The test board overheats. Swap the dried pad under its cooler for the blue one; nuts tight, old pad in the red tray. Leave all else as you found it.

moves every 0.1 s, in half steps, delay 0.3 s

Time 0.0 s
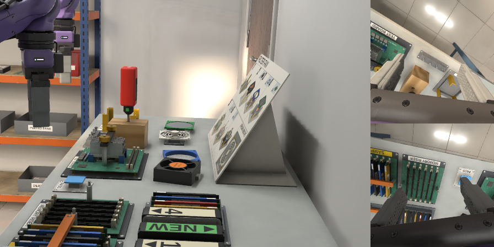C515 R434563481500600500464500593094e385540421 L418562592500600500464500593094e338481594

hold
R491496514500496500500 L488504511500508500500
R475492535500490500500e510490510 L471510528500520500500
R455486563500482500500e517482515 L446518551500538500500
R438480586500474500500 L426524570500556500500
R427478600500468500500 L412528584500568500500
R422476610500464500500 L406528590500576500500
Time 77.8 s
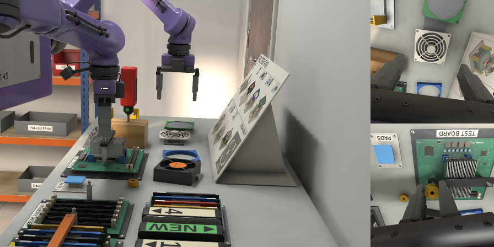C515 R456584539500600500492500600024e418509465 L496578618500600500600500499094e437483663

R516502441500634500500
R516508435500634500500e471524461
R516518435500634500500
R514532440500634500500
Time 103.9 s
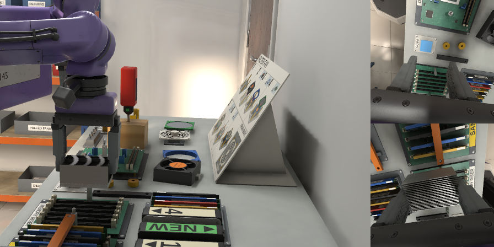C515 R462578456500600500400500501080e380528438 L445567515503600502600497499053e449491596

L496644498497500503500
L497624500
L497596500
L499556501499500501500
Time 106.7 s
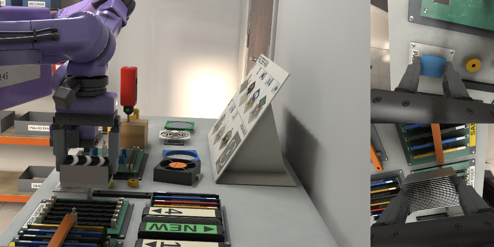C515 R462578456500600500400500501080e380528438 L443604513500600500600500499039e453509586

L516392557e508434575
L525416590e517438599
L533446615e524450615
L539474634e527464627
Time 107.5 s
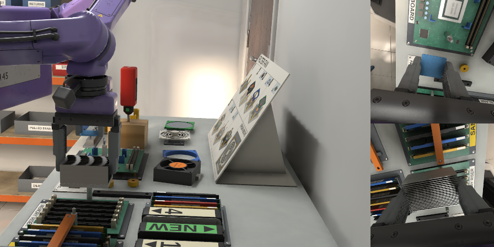C515 R462578456500600500400500501080e380528438 L450583535500600500600500500039e458494612

L516588560e523534527
L508596531e524540496
L501586513
L498556504
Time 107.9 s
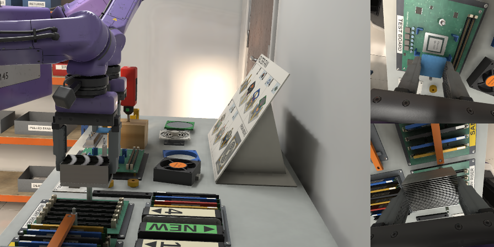C515 R462578456500600500400500501080e380528438 L455590552500600500600500500039e461496626

hold
hold
hold
hold
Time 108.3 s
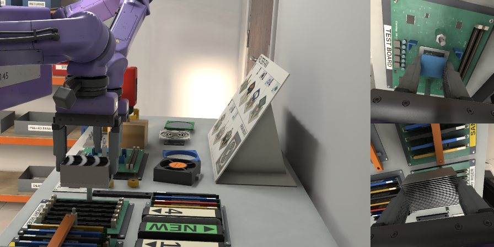C515 R462578456500600500400500501080e380528438 L455601553500600501600500499039e464500623

hold
L500502503
L500502503497500500500
L500506503
L500508503
L501510501
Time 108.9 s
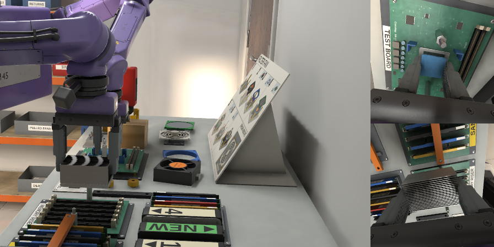C515 R462578456500600500400500501080e380528438 L455601553500600500600500499039e464501623

L500510500
L500508500
hold
hold
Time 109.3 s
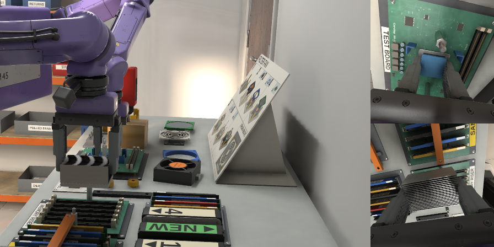C515 R462578456500600500400500501080e380528438 L455603553500600499600500499039e464501623

hold
L500502500500500500509
hold
hold
hold
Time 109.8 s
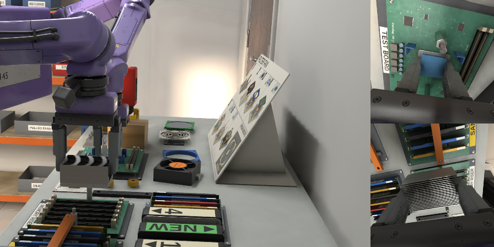C515 R462578456500600500400500501080e380528438 L455603553500600499600500499039e464502623

L499498501
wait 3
R498498527 L500470500
R496498556 L501442501e488474522
R492498593 L504412502e481464532
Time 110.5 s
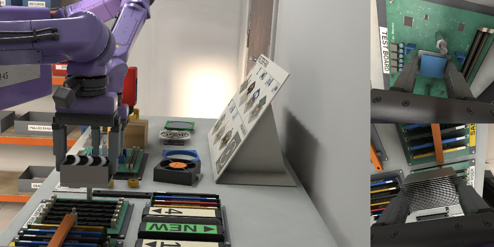C515 R462578456500600500400500501080e380528438 L455604553500600499600500499048e464502623

R491496619 L511404506e479464539
R491496633 L537410509e482474542
R491498638 L566428514500500500540e490488542
R490500640 L599454519500500500540e502508540
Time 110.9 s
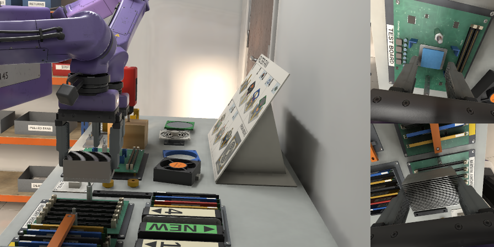C515 R461578467500600500400500501080e383527438 L456592554500600499600500499048e462497627

R490500640 L621476526500500500537e510524534
R489498643 L634492530e516534529
R489498643 L638498537e518538524
R489498643 L632498551e513534531
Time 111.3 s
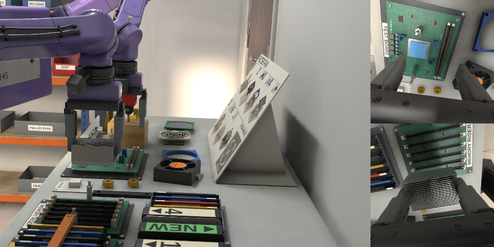C515 R460578489500600499400500501080e392527441 L469583556500600499600500499093e461496634

R488498641 L621498572e507530545
R489498643 L598494597e497524566
R489498643 L574492618e485518586
R489498643 L545490634501502499500e472514601
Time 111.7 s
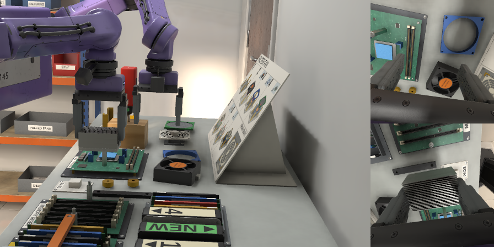C515 R458578512500600499400500501080e405527448 L490583563499600499600501499094e464502639

R490498640 L525488642e460514612
R490506634 L506488643e450518616
R490518623 L495488643
R492546596 L484488640
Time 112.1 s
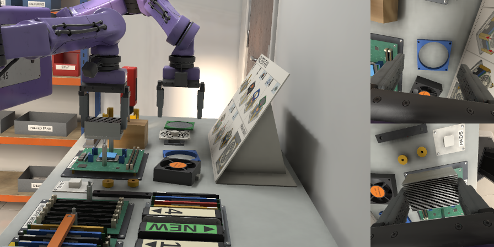C515 R457578535500600499400500501080e419527460 L500581583500600499600500499094e460505655

R496572568501500499500 L480488632
R496582537 L477490615
R500576514 L479492591
R500550503 L484494556
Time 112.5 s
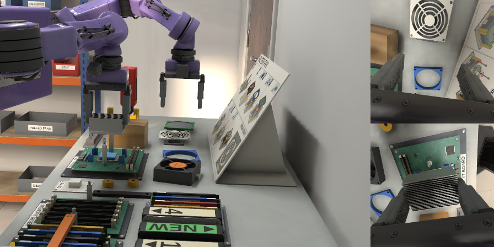C515 R455584552500600500400500501080e429531472 L499579606500600499600500499094e450509673

R501528499 L491498528
hold
hold
L500498500500500500500
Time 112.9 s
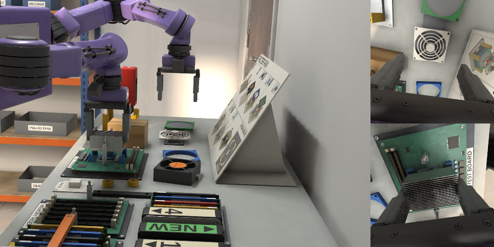C515 R455594554500600500400500501080e430536474 L497578618500600499600500499094e443513682

hold
R499498501
hold
R499502501
R500504500
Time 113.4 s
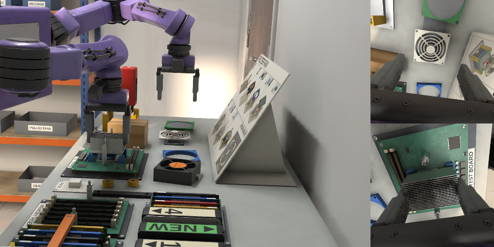C515 R455594554500600500400500501080e430536474 L497578618500600499600500499094e442513682

R500508500
R500508500
R500510500
R500508500
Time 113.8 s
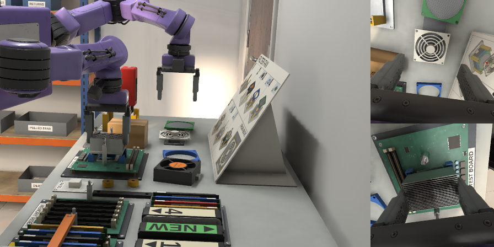C515 R455595554500600500400500501080e430537474 L497578618500600499600500499094e442513682

R500508500
hold
hold
hold
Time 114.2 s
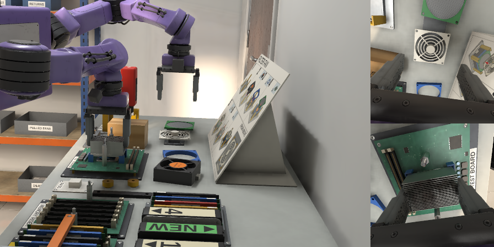C515 R455596554500600500400500501080e430538474 L497578618500600499600500499094e442513682

R500500500500500500515
hold
hold
hold
hold
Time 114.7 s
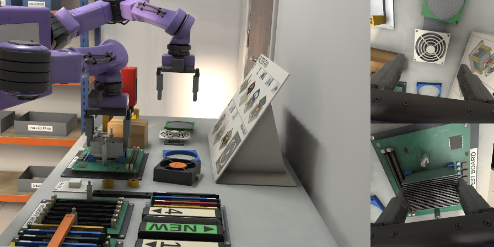C515 R455597554500600500400500501094e430538474 L497578618500600499600500499094e442513682

hold
R499488499
R499476499
R500464500
R500458497500496500500
R505446485500484500500
R511436465500468500500
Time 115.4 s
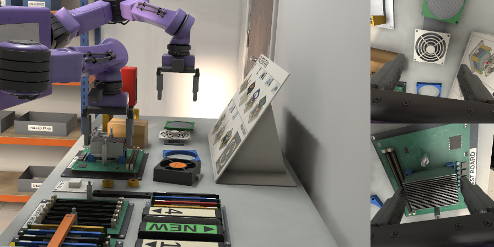C515 R455595554500600500400500501094e430536474 L497578618500600499600500499094e442513682

R521444433500446500500
R529462403500426500460 L499500499
R537482379500414500460
R541494367500408500463
